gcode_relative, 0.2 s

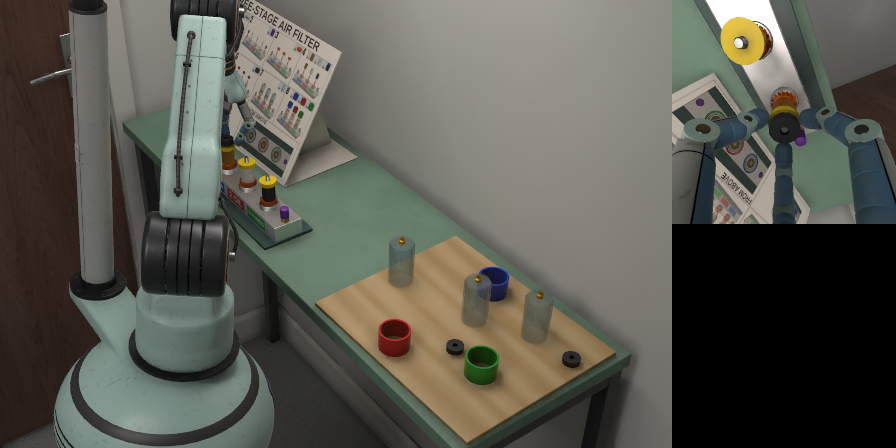R 301 491 968, 0 -1 -100, -59 80 0, 34, tips 0 -25 147, 22 12 146, -22 12 147. Base. Camera -465 -1045 1991, 45 67 -59, 83 -56 -1

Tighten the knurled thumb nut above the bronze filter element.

G91 G1 X0.0 Y0.0 Z0.0 A0.0 B0.0 C0.0 S25.7
M100 (thumb) 0.0 4.5 0.1
M100 (index) -3.1 -2.0 0.1
M100 (middle) 4.1 -1.9 0.1
